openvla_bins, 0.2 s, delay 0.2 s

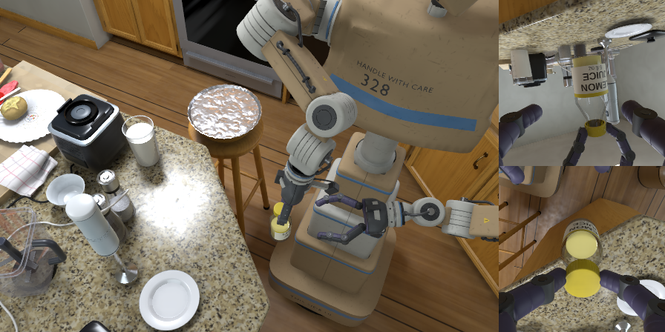R 77 96 901, -14 55 82, -22 79 -57, 26, tips 0 -21 145, 0 22 145. L 176 127 958, -97 9 22, -7 76 -64, 74, tips 0 45 146, 0 -45 147. Camera 1024, 0 -58 -81

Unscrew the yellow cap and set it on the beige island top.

128 128 128 130 128 129 23 128 128 128 128 128 128 105 133 133 131 124 125 132 128 124 128 128 132 128
